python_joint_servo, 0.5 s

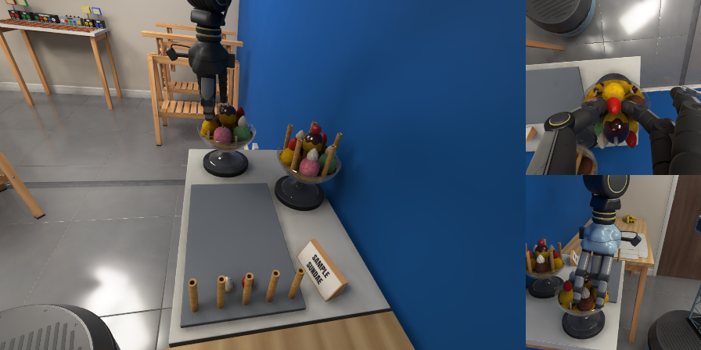R joints -10 39 13 100 -12 41 -37, 707 226 191, 1 1 -100, 41 91 1, 22, tips 0 -23 176, 30 102 173, 0 22 178, -30 101 172. Torso joints 561. Camera 508 -415 462, 44 68 -59, 88 -46 12
arm.servo_j([-0.170, 0.684, 0.224, 1.746, -0.211, 0.723, -0.651])
arm.gripper.move(0.022)
arm.move_thumb(0.000, -0.023, 0.176)
arm.move_index(0.030, 0.102, 0.173)
arm.move_middle(0.000, 0.022, 0.178)
arm.move_ring(-0.030, 0.101, 0.172)
torso.move(0.561)

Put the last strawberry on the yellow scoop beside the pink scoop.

arm.servo_j([-0.173, 0.697, 0.221, 1.748, -0.215, 0.707, -0.648])
arm.gripper.move(0.007)
arm.move_thumb(0.000, -0.019, 0.175)
arm.move_index(0.030, 0.101, 0.173)
arm.move_middle(0.000, 0.015, 0.175)
arm.move_ring(-0.030, 0.101, 0.173)
